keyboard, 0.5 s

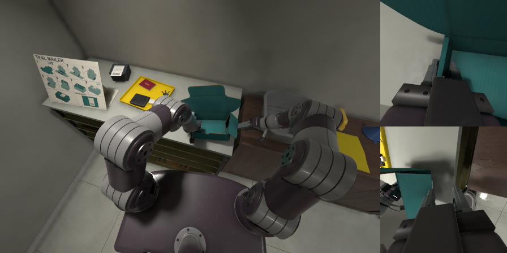R 300 729 433, -49 81 32, 85 52 -1, 46. L 24 793 496, 10 83 55, 98 1 -21, 32. Base. Head 9 59. Camera 1671, 0 86 52, 100 0 0

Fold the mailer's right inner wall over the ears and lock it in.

R> a13 w5 k6 z25 L> d1 s1 x17
